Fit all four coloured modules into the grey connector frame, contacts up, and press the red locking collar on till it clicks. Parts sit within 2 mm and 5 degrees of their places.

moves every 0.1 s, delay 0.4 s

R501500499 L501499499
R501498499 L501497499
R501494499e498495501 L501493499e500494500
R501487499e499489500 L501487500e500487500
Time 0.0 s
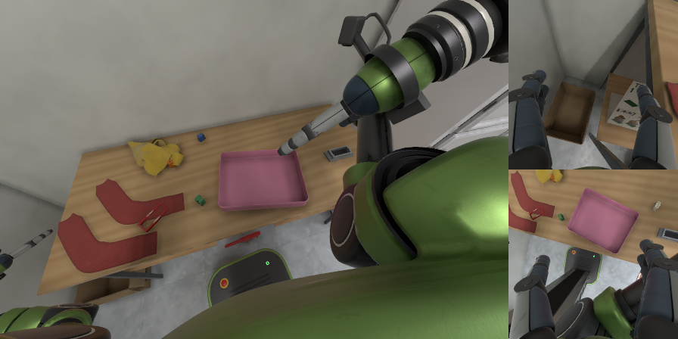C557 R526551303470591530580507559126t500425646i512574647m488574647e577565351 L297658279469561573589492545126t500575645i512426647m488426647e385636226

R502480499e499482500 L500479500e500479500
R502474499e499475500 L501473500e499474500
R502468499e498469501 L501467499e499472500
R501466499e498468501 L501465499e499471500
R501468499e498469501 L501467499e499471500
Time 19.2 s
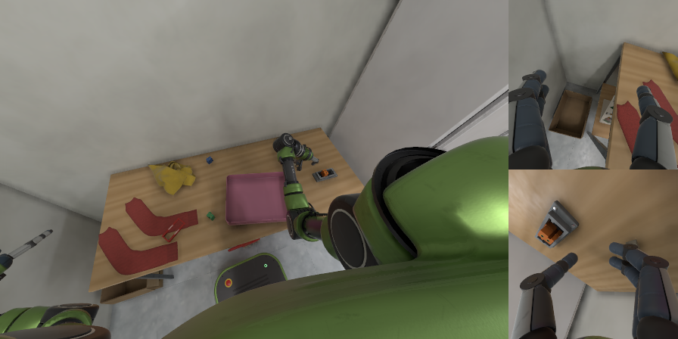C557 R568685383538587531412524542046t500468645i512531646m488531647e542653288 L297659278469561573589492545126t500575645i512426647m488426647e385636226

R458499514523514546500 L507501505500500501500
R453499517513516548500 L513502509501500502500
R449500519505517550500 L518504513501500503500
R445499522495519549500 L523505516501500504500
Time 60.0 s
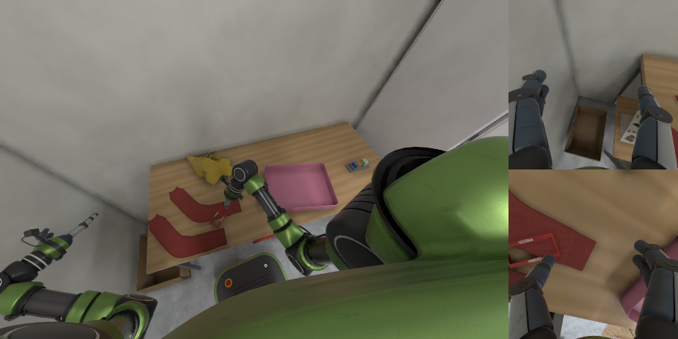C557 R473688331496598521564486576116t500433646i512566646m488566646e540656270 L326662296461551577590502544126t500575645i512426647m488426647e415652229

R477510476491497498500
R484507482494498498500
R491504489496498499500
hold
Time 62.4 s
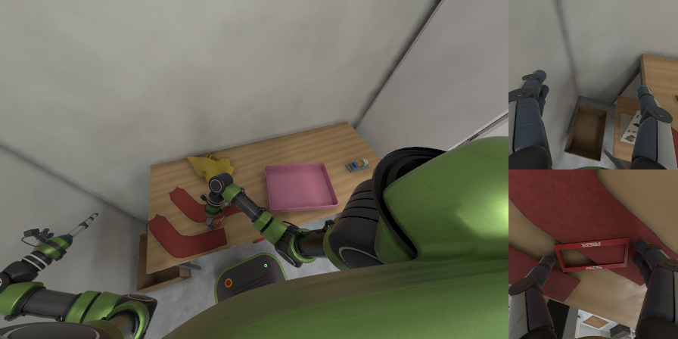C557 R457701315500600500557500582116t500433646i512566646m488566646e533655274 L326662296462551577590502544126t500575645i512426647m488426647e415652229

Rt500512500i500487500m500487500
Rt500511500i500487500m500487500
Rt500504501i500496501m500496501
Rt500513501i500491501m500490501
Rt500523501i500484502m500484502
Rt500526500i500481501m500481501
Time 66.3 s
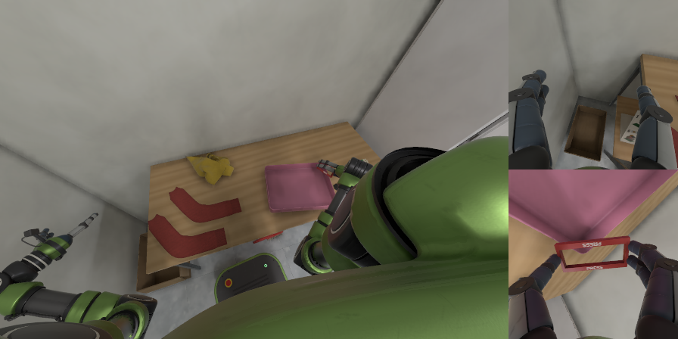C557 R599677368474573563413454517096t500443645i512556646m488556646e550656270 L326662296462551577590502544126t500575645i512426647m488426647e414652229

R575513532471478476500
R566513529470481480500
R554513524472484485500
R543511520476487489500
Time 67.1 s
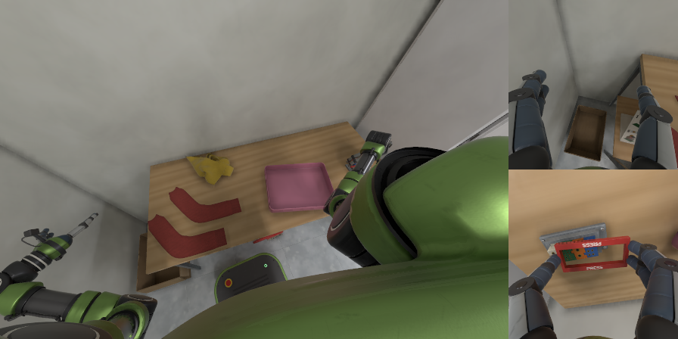C557 R645687385495599511402498478096t500443645i512556646m488556646e579638307 L326661295461551577590502544126t500575645i512426647m488426647e414652228

hold
hold
hold
hold
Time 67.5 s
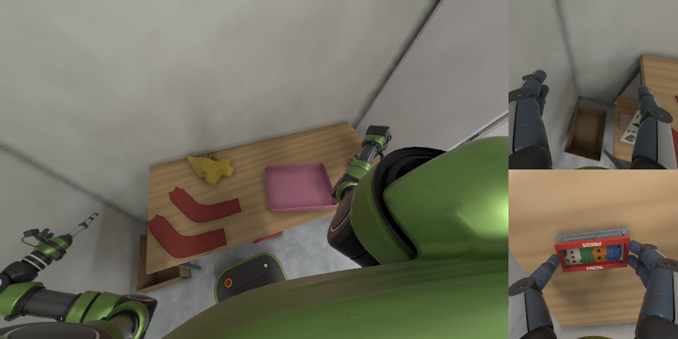C557 R651689387499600499404499473096t500443645i512556646m488556646e583632313 L326661295461551577590502544126t500575645i512426647m488426647e414652228

hold
R499498499
hold
hold
R499499499
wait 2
R499499500
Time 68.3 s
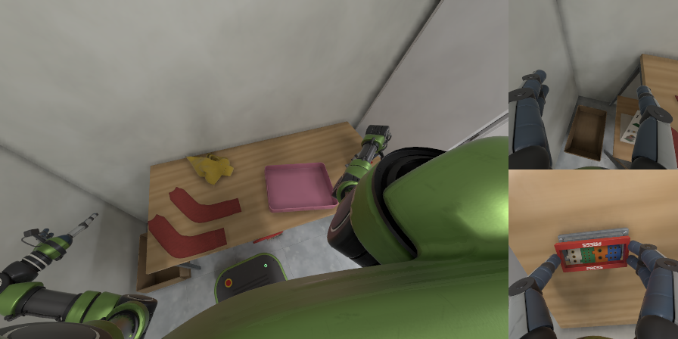C557 R650689387499600499404499473096t500443645i512556646m488556646e583632313 L326661295461551577590502544126t500575645i512426647m488426647e414652228

R499500501
R499502501501500499500
R500503501
R500504500
R500504499
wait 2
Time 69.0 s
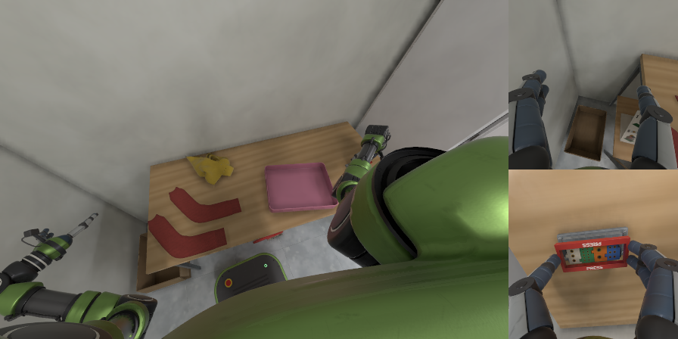C557 R650689388499600499404499473096t500443645i512556646m488556646e582632314 L326661295461551577590502544126t500575645i512426647m488426647e414652228

hold
hold
R499502499
R499504499
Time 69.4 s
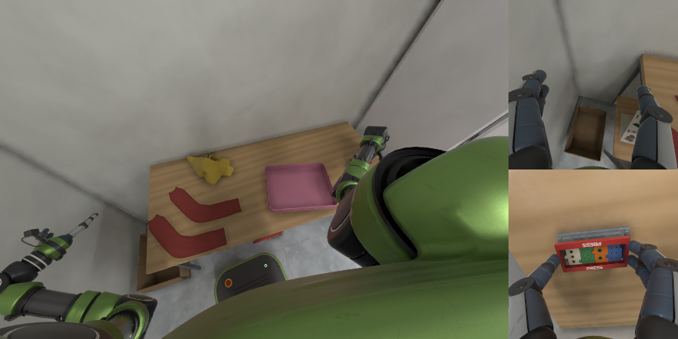C557 R650691388500600500404500473096t500443645i512556646m488556646e582632313 L326661295461551577590502544126t500575645i512426647m488426647e414652228

R499507499
R499508499
R500508499
R500507499500500501500
R500506499
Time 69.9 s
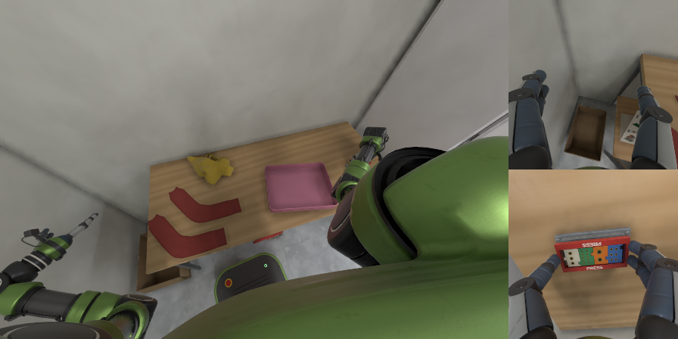C557 R650692388500600500404500473096t500443645i512556646m488556646e582632313 L326661295461551577590502544126t500575645i512426647m488426647e414652228

R500505499
hold
hold
hold
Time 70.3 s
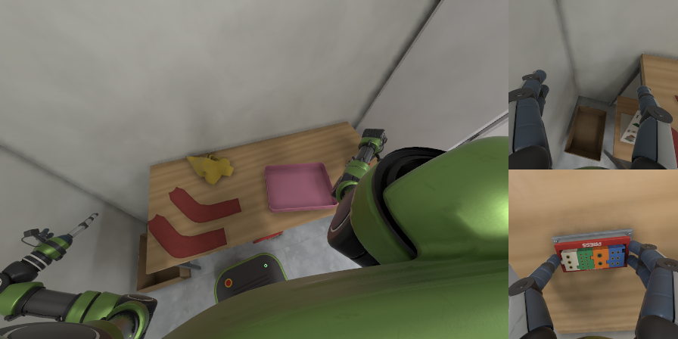C557 R650694388499600500404499473096t500443645i512556646m488557646e583632314 L326661295461551577590502544126t500575645i512426647m488426647e414652228

R499502499
R499501499
R500499499
R500497499
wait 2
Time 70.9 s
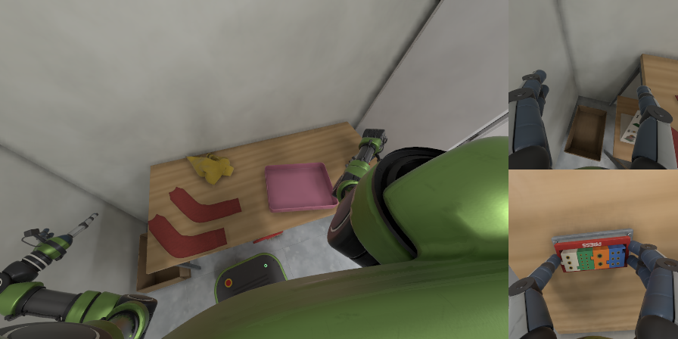C557 R650694388499600500404499473096t500443645i512556646m488557646e583631314 L326662296462551577590502544126t500575645i512426647m488426647e414652229

hold
hold
hold
R499497499t500513501i500490501m500490501
R499496499t500499500i500500501m500500501
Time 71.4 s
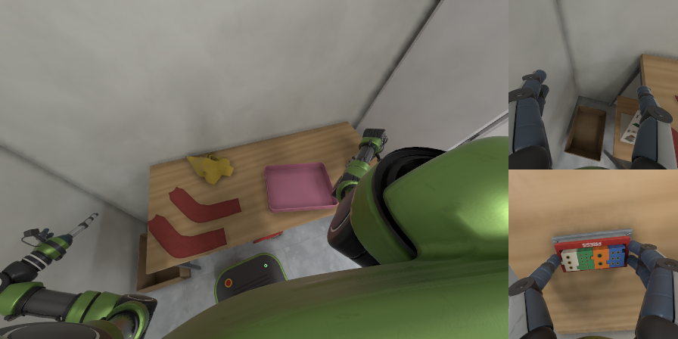C557 R650694388499600500404499473096t500443645i512556646m488557646e582632314 L326661295461551577590502544126t500575645i512426647m488426647e414652228

Rt500498500i500501500m500501500
R500494499t500498500i500502500m500502500
R500490499t500497500i500503500m500503500
R499485498501500499500t500493500i500507500m500507500
R497476496505500496500t500490500i500510500m500509500
R495466493510500491500
R490458487519500484500i500504500
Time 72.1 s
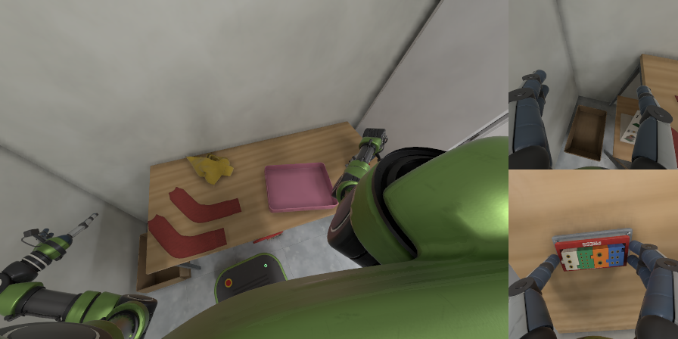C557 R650693388499600500404499473101t500441645i512558647m488559647e582632314 L326661295461551577590502544126t500575645i512426647m488426647e414652228

R486452482527500478500
R483453478532500474500
R483456478533500473500
R485466481528500477500
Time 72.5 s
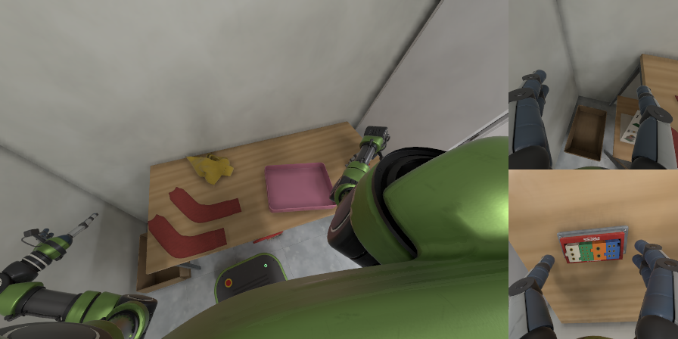C557 R650687387503600504404504473119t500431645i512568647m488567647e580635310 L326661295461551577590502544126t500575645i512426647m488426647e414652228

R489477487521499483500
R494488493513499490500
hold
hold
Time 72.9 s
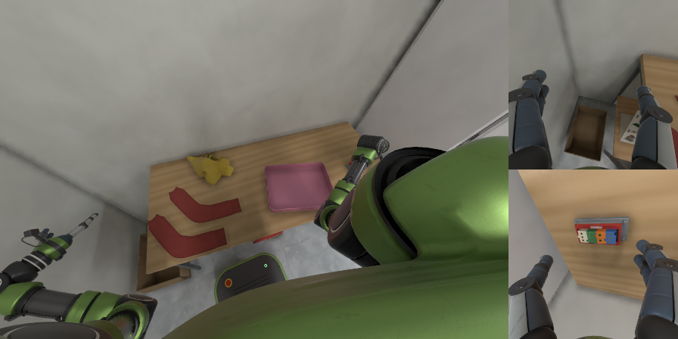C557 R645671382531587537410540481122t500430645i512569647m488568647e562651288 L326661296461551577590502544126t500575645i512426647m488426647e414652229

hold
R500499499
hold
hold
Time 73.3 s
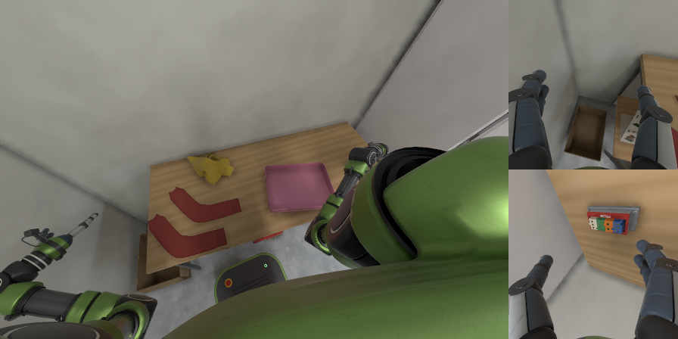C557 R643666380541577549416553487122t500430645i512569647m488568647e558653281 L326662296461551577590502544126t500575645i512426647m488426647e414652229

hold
hold
hold
hold
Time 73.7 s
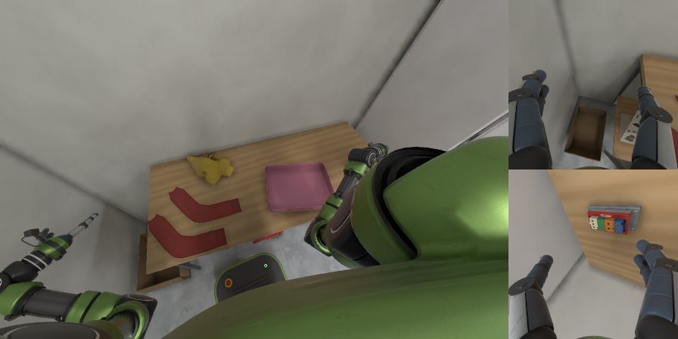C557 R643666380541577550416553488122t500430645i512569647m488568647e558653281 L326661296461551577590502544126t500575645i512426647m488426647e414652228

hold
hold
hold
hold
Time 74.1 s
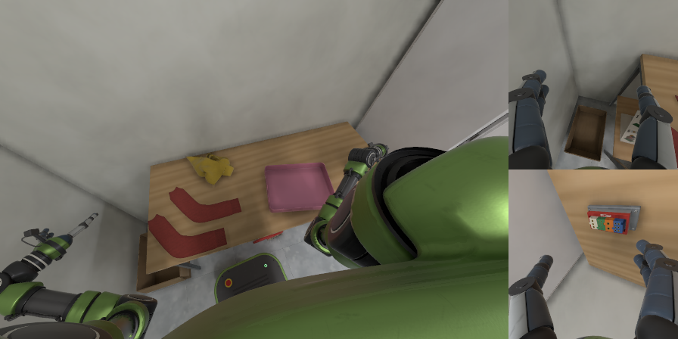C557 R643666380541577550416553488122t500430645i512569647m488568647e558653281 L326661296461551577590502544126t500575645i512426647m488426647e414652228

done
